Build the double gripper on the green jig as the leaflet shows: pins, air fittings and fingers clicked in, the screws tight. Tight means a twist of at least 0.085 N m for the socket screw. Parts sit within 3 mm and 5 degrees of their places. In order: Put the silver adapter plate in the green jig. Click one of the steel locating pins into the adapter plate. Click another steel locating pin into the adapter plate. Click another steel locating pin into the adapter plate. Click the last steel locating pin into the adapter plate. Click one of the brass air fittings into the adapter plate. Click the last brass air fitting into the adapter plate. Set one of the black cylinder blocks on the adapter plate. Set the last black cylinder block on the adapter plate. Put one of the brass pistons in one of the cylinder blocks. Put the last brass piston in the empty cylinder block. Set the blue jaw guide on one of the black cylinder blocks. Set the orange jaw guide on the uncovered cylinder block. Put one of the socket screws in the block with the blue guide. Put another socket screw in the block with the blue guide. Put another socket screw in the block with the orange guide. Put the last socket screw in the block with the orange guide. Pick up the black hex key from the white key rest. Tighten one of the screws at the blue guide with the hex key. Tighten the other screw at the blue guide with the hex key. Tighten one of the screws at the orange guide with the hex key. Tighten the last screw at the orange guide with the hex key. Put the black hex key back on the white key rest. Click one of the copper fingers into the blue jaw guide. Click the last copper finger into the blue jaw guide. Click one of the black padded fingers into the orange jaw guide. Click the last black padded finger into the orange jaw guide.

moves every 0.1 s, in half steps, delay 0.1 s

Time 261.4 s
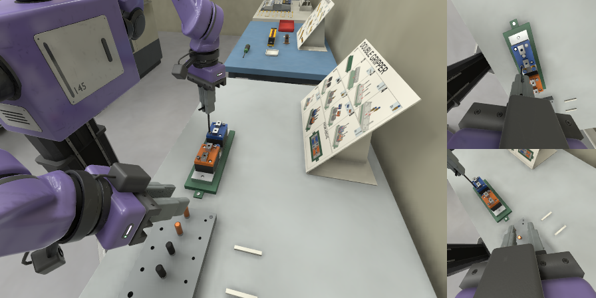C543 R480574300549571551572501431027e372543254 L489581377501600501572500430005e446471424

hold
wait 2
L499500502
L499492502
L499484502
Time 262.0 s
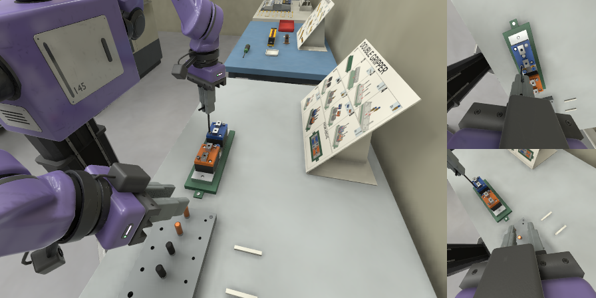C543 R480574300549571551572501431027e372543254 L489581377501600501572500430005e446471424

L500478500
hold
hold
hold
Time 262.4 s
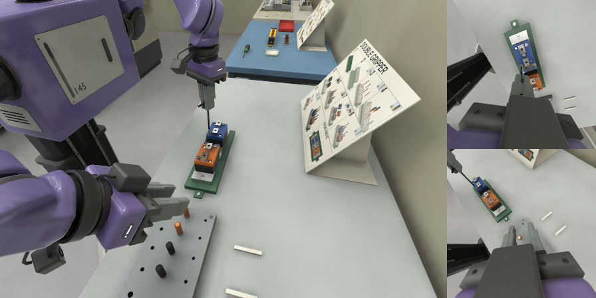C543 R480574300549571551572501431027e372543254 L489578377500600501572500430005e445471425

hold
hold
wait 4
L502506501
L502514501501500498500
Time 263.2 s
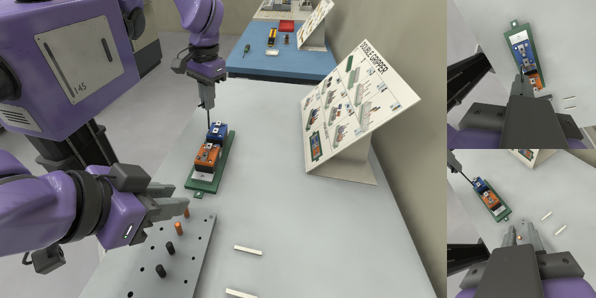C543 R480574300549571551572501431027e372543254 L489578377500600501572500430005e445471425

L502516501
L500516500
L500512500
L500512500
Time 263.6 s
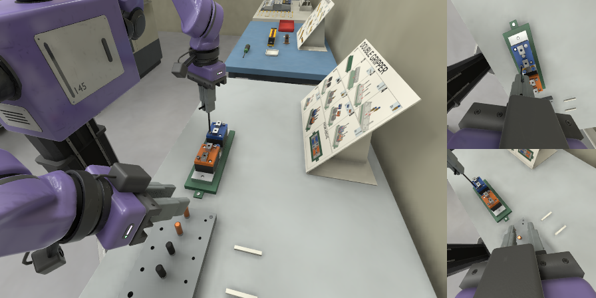C543 R480574300549571551572501431027e372543254 L489580377501600501572500430005e445471424

hold
hold
hold
L499502502500526500500
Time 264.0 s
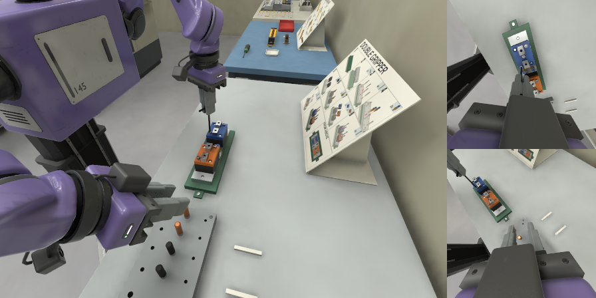C543 R480574300549571551572501431027e372543254 L489581377501600501572500430005e446472423

L499502502500554500500
L499502502500594500500e543506543
L499502502500622500500
L500502500499640502500
